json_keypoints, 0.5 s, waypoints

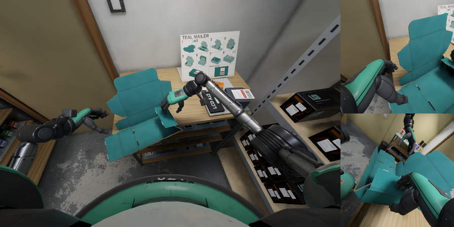R 458 -9 911, -2 16 -99, -16 97 16, 48, tips 15 15 124, 21 78 126, 4 78 126, -12 79 121, -28 81 109. L 365 293 954, 15 -50 -85, -95 -30 0, 84, tips 15 3 124, 21 -96 125, 4 -96 125, -13 -96 122, -27 -95 107. Base. Head 0 53. Camera 86 0 1409, 58 0 -81, 0 -100 0
{"right": {"points": [460.3, -27.7, 1029.8, 463.8, -41.9, 906.0, 453.1, 24.3, 916.7], "thumb": [15.1, 15.2, 124.1], "index": [20.9, 77.9, 125.9], "middle": [4.0, 78.2, 125.5], "ring": [-12.4, 79.0, 121.4], "little": [-28.0, 80.6, 109.1]}, "left": {"points": [346.3, 352.4, 1056.2, 315.0, 277.2, 953.9, 414.1, 308.5, 953.4], "thumb": [14.8, 2.5, 124.1], "index": [20.5, -96.4, 125.3], "middle": [3.9, -96.4, 125.3], "ring": [-12.7, -96.4, 121.9], "little": [-27.3, -95.3, 106.8]}, "base": [0.0, 0.0, 0.000], "head": [-0.001, 0.918]}

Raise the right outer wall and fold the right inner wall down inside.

{"right": {"points": [460.7, -28.4, 1027.3, 464.1, -43.2, 903.5, 453.4, 23.4, 914.0], "thumb": [15.2, 15.0, 124.1], "index": [20.9, 78.2, 125.0], "middle": [4.0, 78.1, 125.5], "ring": [-12.4, 79.1, 121.4]}, "left": {"points": [336.7, 244.8, 1036.1, 290.1, 211.8, 918.6, 391.1, 234.6, 917.7], "thumb": [14.8, 2.5, 124.2], "index": [20.7, -96.1, 124.8], "middle": [3.9, -96.3, 125.3], "ring": [-12.7, -96.6, 121.9], "little": [-27.3, -96.7, 106.0]}, "base": [0.1, 0.0, 0.000], "head": [0.001, 0.917]}
